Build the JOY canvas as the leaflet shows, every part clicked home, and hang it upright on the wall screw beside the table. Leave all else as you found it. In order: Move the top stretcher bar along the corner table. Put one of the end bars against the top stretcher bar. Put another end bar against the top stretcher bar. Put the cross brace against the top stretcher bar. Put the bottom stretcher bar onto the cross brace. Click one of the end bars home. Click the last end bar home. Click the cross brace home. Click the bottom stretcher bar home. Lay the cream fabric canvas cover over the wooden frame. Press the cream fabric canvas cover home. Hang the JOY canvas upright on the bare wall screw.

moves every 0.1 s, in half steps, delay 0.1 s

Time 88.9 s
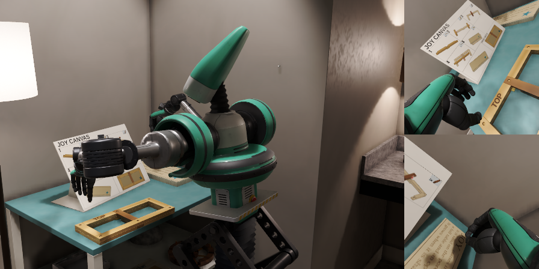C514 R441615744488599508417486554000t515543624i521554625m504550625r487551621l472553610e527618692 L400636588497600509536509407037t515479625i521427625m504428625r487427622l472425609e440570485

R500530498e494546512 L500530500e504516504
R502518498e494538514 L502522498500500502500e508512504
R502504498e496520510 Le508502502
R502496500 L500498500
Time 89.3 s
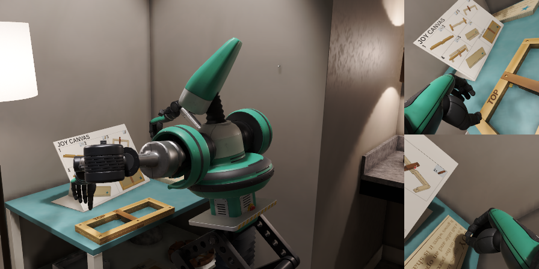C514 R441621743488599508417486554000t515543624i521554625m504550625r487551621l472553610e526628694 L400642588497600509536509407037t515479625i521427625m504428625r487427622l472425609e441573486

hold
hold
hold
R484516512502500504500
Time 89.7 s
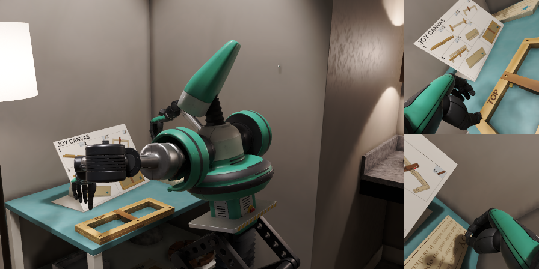C514 R442621743488599508417485554000t515543624i521554625m504550625r487551621l472553610e526628695 L400642588496600509536510407037t515479625i521427625m504428625r487427622l472425609e441573486

R466530527504500508500
R449546539508500510500
R439554549510500512500
R431562553510500514500
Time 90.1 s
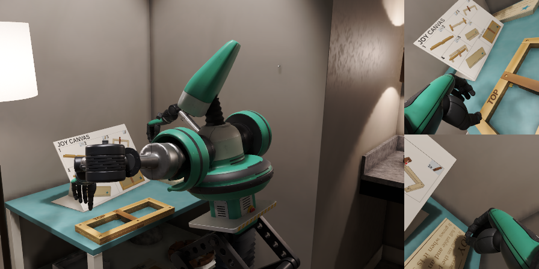C514 R437625747484598509417482554000t515543624i521554625m504550625r487551621l472553610e524629694 L400642588496600509536510407037t515479625i521427625m504428625r487427622l472425609e441573486

R429564557510502516500
R427566557512502516500
R429566557512502518500
R437570551512500516500
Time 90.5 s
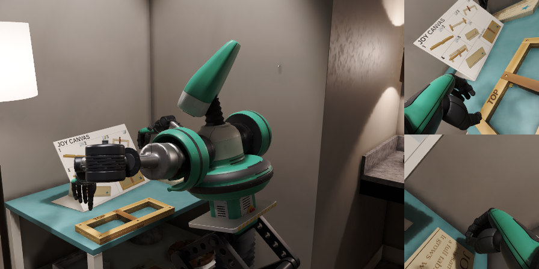C514 R420639759474595516420470552000t515543624i521554625m504550625r487551621l472553610e516627691 L400642588496600509536510407037t515479625i521427625m504428625r487427622l472425609e441573486

R449576541510500512500
R468578525508502508500
R488576510
R500562504
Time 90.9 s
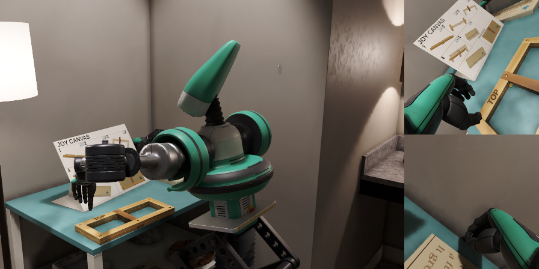C514 R409653768467592521423460550000t515543624i521554625m504550625r487551621l472553610e506621689 L400642588496600509536510407037t515479625i521427625m504428625r487427622l472425609e441573486

R502544500
R508522494498498498500
R520514484496496494500
R532510473494496488500
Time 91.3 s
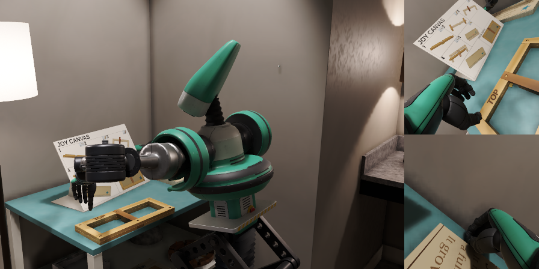C514 R409662768466591522423460550000t515545623i521555625m504551625r487551621l472553610e505621689 L400642588496600509536510407037t515479625i521427625m504428625r487427622l472425609e441573486

R541508465490494486500
R551506457488492482500
R557504453488490480500
R559502451488490480500
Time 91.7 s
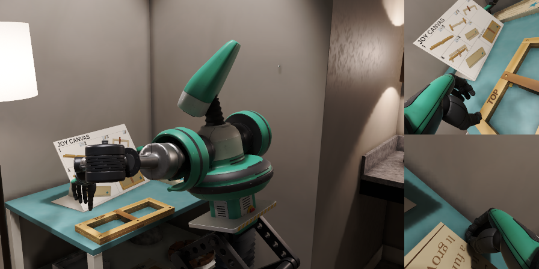C514 R417663761474595516418470549000t515545624i521555625m504551625r487551621l472553610e514630688 L400642588496600509536510407037t515479625i521427625m504428625r487427622l472425609e441573486

R559502451488490480500
R557500451488490480500
R557500451488490478500
R553500455490490480500
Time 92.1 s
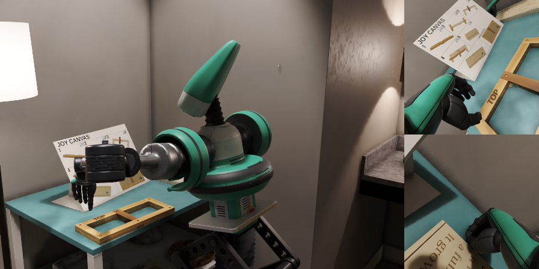C514 R429663751486599507412484545000t515545624i521555625m504551625r487551621l472553610e524636688 L400642588496600509536510407037t515479625i521427625m504428625r487427622l472425609e441573486

R547500459492490482500
R537500467492492486500
R530500476494496488500
R516500486496498492500
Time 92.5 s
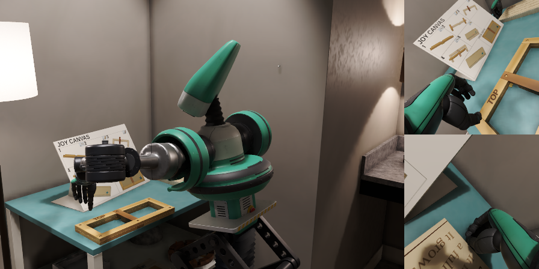C514 R440663743498600501408498539000t515544624i521554625m504551625r487551621l472553610e530638689 L400642588496600509536510407037t515479625i521427625m504428625r487427622l472425609e441573486

hold
hold
hold
R508500492498494496500
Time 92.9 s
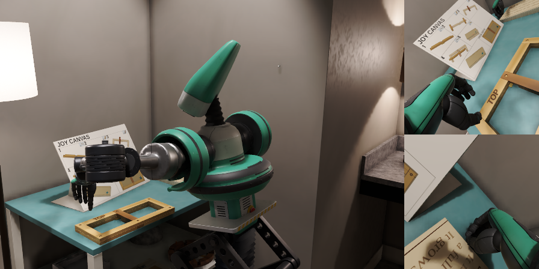C514 R442663741501600500408501539000t515544624i521554625m504551625r487551621l472553610e531638689 L400642588496600509536510407037t515479625i521427625m504428625r487427622l472425609e441573486

R516498482496488492500
R524498472496482488500
R527498462496476486500
R531498453494472482500
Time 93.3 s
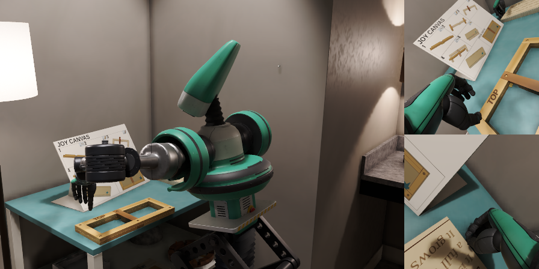C514 R445663738506600498405507532000t515544624i521554625m504551625r487551621l472553610e532637690 L400642588496600509536510407037t515479625i521427625m504428625r487427622l472425609e441573486

R533498447494470480500
R529496440496468482500
R521498434498468486500
R517500432498470488500
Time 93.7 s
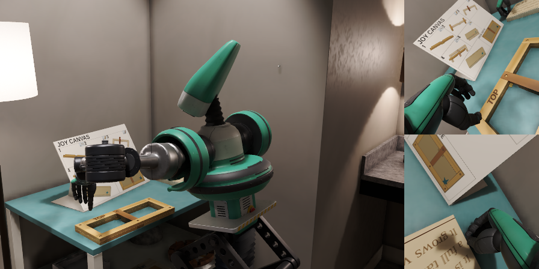C514 R452662727519598498402519511000t515544624i521554625m504551625r487551621l472553610e536637690 L400642588496600509536510407037t515479625i521427625m504428625r487427622l472425609e441573486

R515500436498474488500
R511500442500478490500
R509498452500480492500
R507500464500484494500
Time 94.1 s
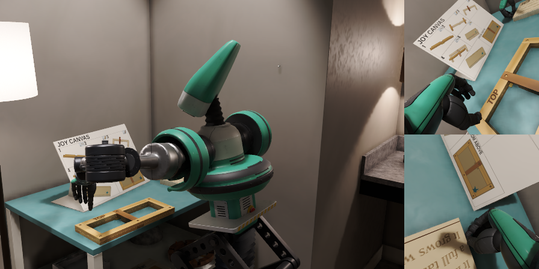C514 R455662714527596503404527492000t515544624i521554625m504551625r487551621l472553610e538639689 L400642588496600509536510407037t515479625i521427625m504428625r487427622l472425609e441573486

R506500474498490496500
R502494490
R498484504500498500500
R498464508
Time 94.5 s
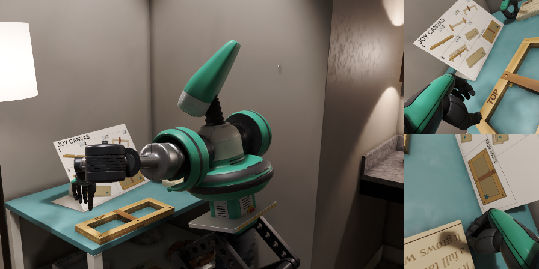C514 R456662709529596505406530484000t515544624i521554625m504551625r487551621l472553610e538639689 L400642588496600509536510407037t515479625i521427625m504428625r487427622l472425609e441573486

R500444504500500500500
R500430500e484472520
R498430500e490462528
R500454500e496470522
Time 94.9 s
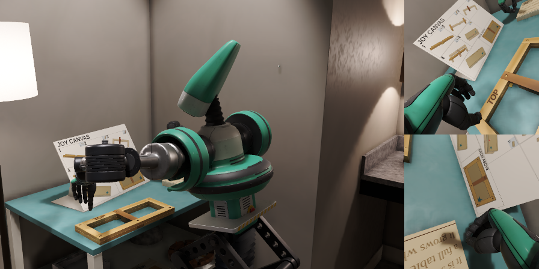C514 R456652710529596505406529484000t515544624i521554625m504551625r487551621l472553610e536636692 L400642588496600509536510407037t515479625i521427625m504428625r487427622l472425609e441573486

Re500486510
hold
hold
R490482488498510506500t500499500i500501500m500503500r500504501l499504501e506490508 L480490492510506504500t500505500i500495500m500495500r500495500l500495500
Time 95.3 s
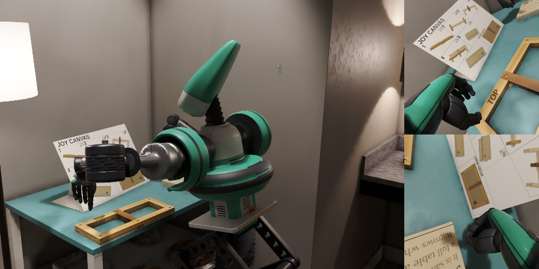C514 R456646710529596505406530484000t515544624i521554625m504551625r487551621l472553610e535632695 L400642588496600509536510407037t515479625i521427625m504428625r487427622l472425609e441573486

R478460474498522514500t500481503i500517502m500517503r499515503l497517503e506488510 L456480485522512506500t500510500i500490500m500489500r500489500l500489500
R465438461500534522500t500463502i501530502m499536502r499534502l498531501 L434472477530514510500t500515500i500485500m500485500r500486500l501488500
R459428451500540526500t500460500i500531500m500535500r500534500l501533497 L428472475532516509500t500517500i500484500m500484500r500484500l501488498
R453420445502544530500i499523498r502523498l502522495 L436476479530514508500m500489500
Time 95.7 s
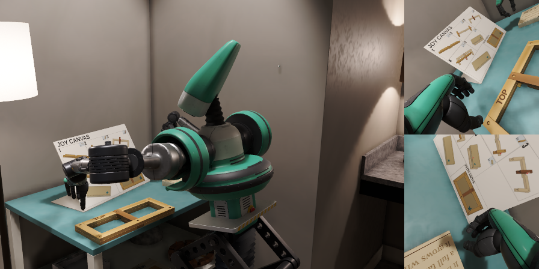C514 R452639706522598501402522497030t515526626i522571628m503569628r486569624l469571613e535630696 L393639586494597522529522407057t515489625i521417626m504417625r487416622l472414610e444574484

R453420445504546530500t500488498i499512498m501511498r501512498l503510497 L452482485524512506500l500494498
R459426449506542528500l501506498 L474490492514506504500
R465434455506536524500r500503499
R471448464506528518500
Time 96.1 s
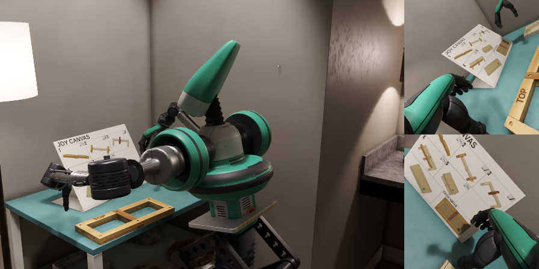C514 R442623694501600500404501528079t515500625i521594626m504593626r487594622l472593608e528631694 L382635583492592538521539410080t515501625i521406626m504406625r487406622l473406608e444581483

R478462472504522514500
R488480484502512508500
hold
hold
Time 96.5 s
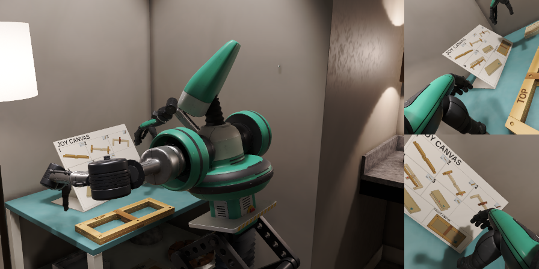C514 R437615689491600504410490543080t515499624i521594625m504594625r488595622l472594607e522629693 L382635583492592538521539410080t515501625i521406626m504406625r487406622l473405607e444581483

hold
B500500498
B498502493
B495504484
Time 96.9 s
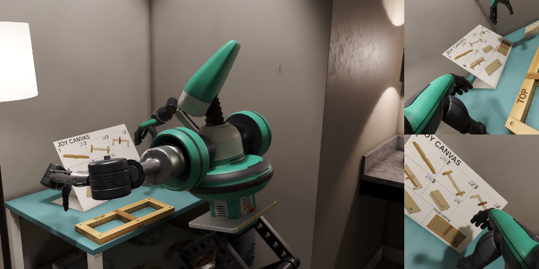C514 R438615689491599504410490543080t515499624i521594625m504594625r488595622l472594607e522629693 L382635583492592538521539410080t515501625i521406626m504406625r487406622l473405607e444581483

B493506475
B491508467
B488510459
B486512450
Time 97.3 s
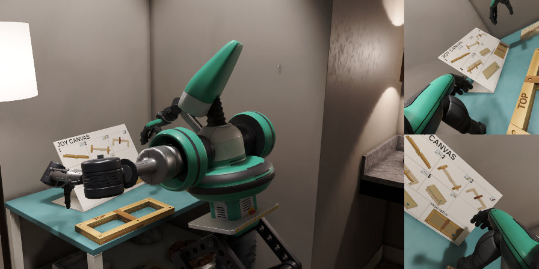C514 R444615690491600504413490548080t515499624i521594625m504594625r488595622l472594607e530629689 L383635588494592539516539409080t515501625i521406626m504406625r487406622l473405607e438581485

B484514443
R500498498 B483515437
B481517431
B480518425
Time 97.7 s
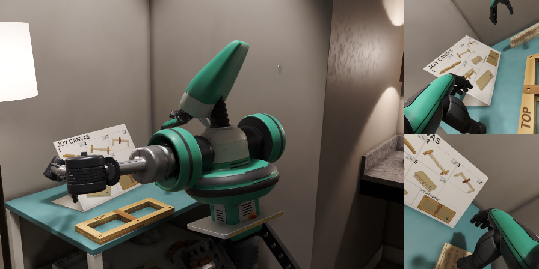C514 R465615694492600506422490562080t515499624i521594625m504594625r488595622l472594607e548629679 L387635603500592539500539408080t515501625i521406626m504406625r487406622l473405607e426581491

B478520421
B477520418
B476521415
B477522413
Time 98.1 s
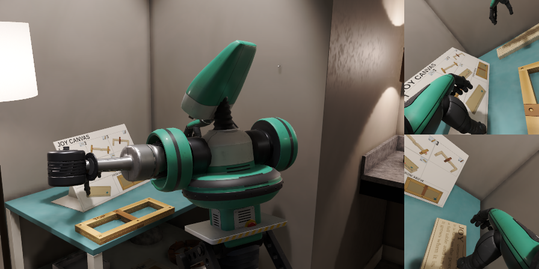C514 R489615693493600507435490576080t515499624i521594625m504594625r488595622l472594607e571629659 L396635618508592538483539410080t515501625i521406626m504406625r487406622l473405607e410581504

B477522412
B476522412
B476522413
B477521415
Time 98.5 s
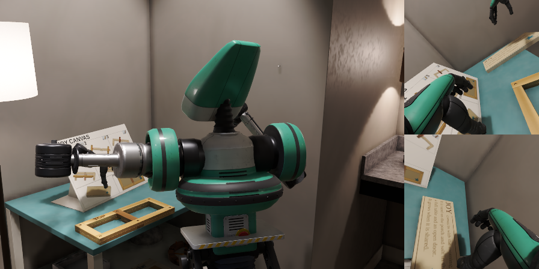C514 R523615684495600509459490591080t515499624i521594625m504594625r488595622l472594607e590629632 L412635638518592535458539418080t515501625i521406626m504406625r487406622l473405607e396581521

B478520418
B479519422
B480518427
B481517432
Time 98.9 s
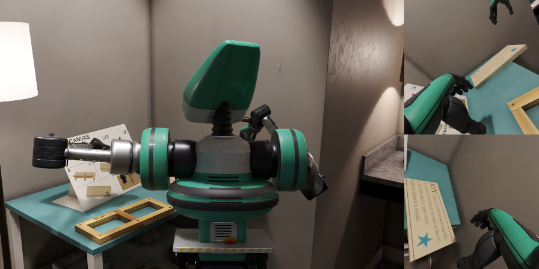C514 R548615669498599510481490598080t515499624i521594625m504594625r488595622l472594607e602629603 L431635650526592529440539430080t515501625i521406626m504406625r487406622l473405607e387581541

B482515438
B485513444
B487511452
B489510460
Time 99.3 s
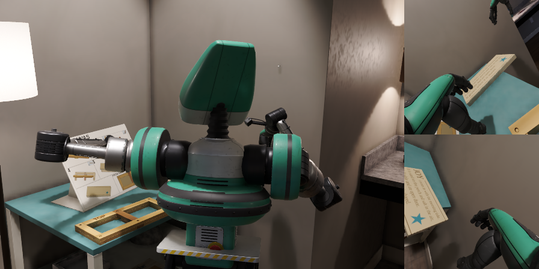C514 R565615653500599510499490599080t515499624i521594625m504594625r488595622l472594607e606629579 L446635656531592524429539442080t515501625i521406626m504406625r487406622l473405607e384581557

B491508469
B493506477
B495503485
hold
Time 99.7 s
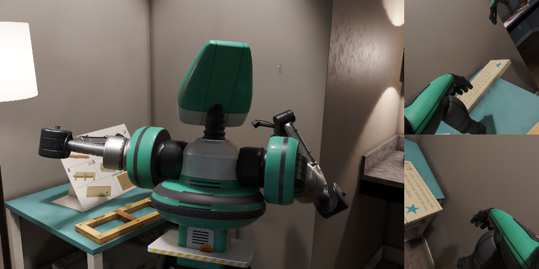C514 R573615644500599510509490599080t515499624i521594625m504594625r488595622l472594607e607629566 L454635659533592521423539449080t515501625i521406626m504406625r487406622l473405607e383581565

hold
hold
hold
hold
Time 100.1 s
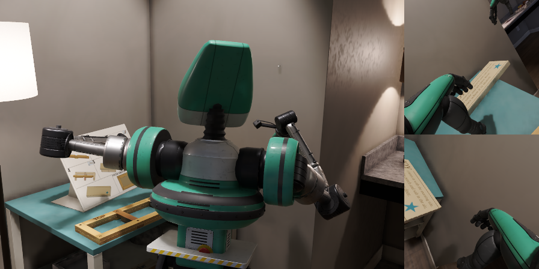C514 R574615643501600510510490599080t515499624i521594625m504594625r488595622l472594607e607629565 L456635659533592521423539450080t515501625i521406626m504406625r487406622l473405607e383581566

hold
hold
R498504502500502500500 L500500504
R484520514498508502500 L502506528496494504500
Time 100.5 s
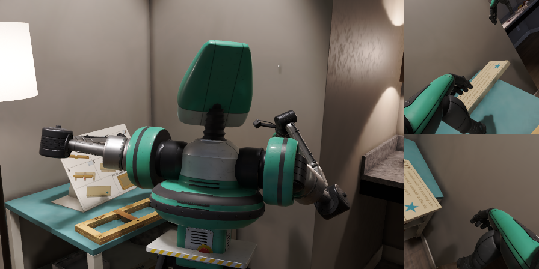C514 R574615643501599510510490599080t515499624i521594625m504594625r488595622l472594607e607629565 L455635659533592521423539450080t515501625i521406626m504406625r487406622l473405607e383581566

R466540531496516504500 L505512558490486508500
R451564551496526508500 L507520590486478510500
R437580563496532510500 L508524612482474512500
R431590567496536510500 L510526624480470514500
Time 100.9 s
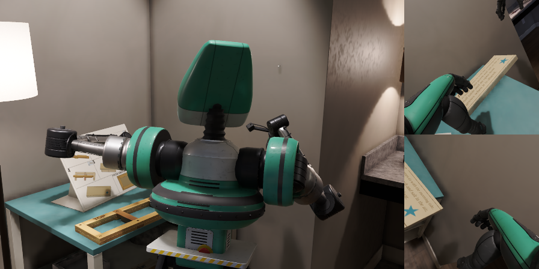C514 R569620647499600508518492598080t515499624i521594625m504594625r488595622l472594607e602631568 L456637666529594519425534444080t515501625i521406626m504406625r487406622l473405607e384585576

R429590565498536510500 L510526630480468514500
R433584559498534510500e444506531 L508526630480466512500
R441574553500530508500e466486531 L508526628478466512500e590546609
R461560541500524506500e484480524 L508522618480470510500e598526598
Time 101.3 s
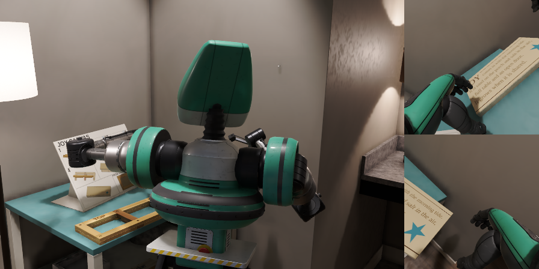C514 R555638660493600506542497591080t515499624i521594625m504594625r488595622l472594607e588635575 L457643691518598509436518425080t515501625i521406626m504406625r487406622l473405607e396600598

R474548526500516506500e486492512 L508520604484474508500e599512584
R488528512502508504500 L505522576488480506500
L505520552492486504500
L500512526498492504500
